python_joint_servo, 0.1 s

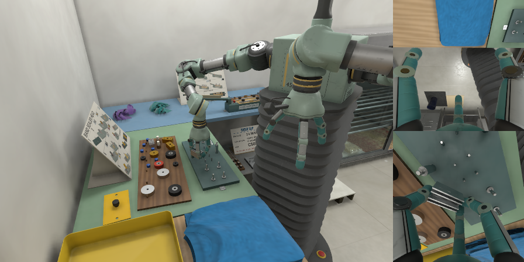R joints 57 70 -90 127 -144 86 129, 322 -333 83, 0 0 -100, 4 100 0, 38, tips 0 -60 146, 7 8 148, -7 8 148. L joints 100 33 -84 113 -119 120 -50, 435 122 360, 0 0 -100, 0 -100 0, 142, tips 0 82 147, 71 -41 147, -71 -41 147. Torso joints 496. Base. Camera 971 299 674, -63 -63 -46, -69 72 -4
right.servo_j([0.991, 1.219, -1.566, 2.214, -2.512, 1.507, 2.245])
right.gripper.move(0.038)
right.move_thumb(0.000, -0.060, 0.146)
right.move_index(0.007, 0.008, 0.148)
right.move_middle(-0.007, 0.008, 0.148)
left.servo_j([1.740, 0.574, -1.470, 1.965, -2.077, 2.089, -0.870])
left.gripper.move(0.142)
left.move_thumb(0.000, 0.082, 0.147)
left.move_index(0.071, -0.041, 0.147)
left.move_middle(-0.071, -0.041, 0.147)
torso.move(0.496)
base.move(0.000, 0.000, 0.000)

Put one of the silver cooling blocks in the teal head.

right.servo_j([0.881, 1.248, -1.535, 2.281, -2.596, 1.494, 2.738])
right.gripper.move(0.024)
right.move_thumb(0.000, -0.036, 0.144)
right.move_index(0.004, -0.006, 0.143)
right.move_middle(-0.004, -0.007, 0.143)
left.servo_j([1.738, 0.574, -1.471, 1.964, -2.078, 2.087, -0.870])
torso.move(0.497)
